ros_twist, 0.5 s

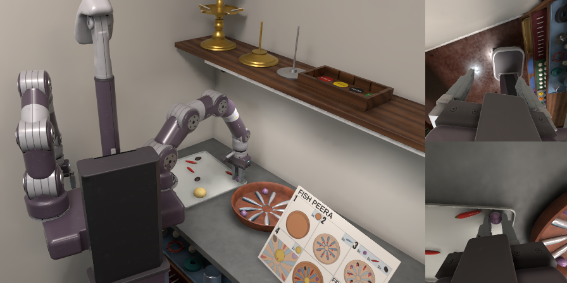R 234 -622 25, 0 0 -100, -92 -39 0, 26. L 293 128 136, -1 0 -100, -26 -97 0, 94. Base. Camera -1173 246 1118, 78 -40 -48, -45 -89 3

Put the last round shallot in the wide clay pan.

right_twist: {linear: {x: -0.089, y: -0.018, z: 0.112}, angular: {x: 0.00, y: 0.00, z: 0.41}}
right_gripper: {position: 0.024}
left_twist: {linear: {x: 0.001, y: 0.000, z: 0.000}, angular: {x: 0.00, y: 0.00, z: 0.00}}
left_gripper: {position: 0.094}
cmd_vel: {linear: {x: 0.000, y: 0.000}, angular: {z: 0.000}}
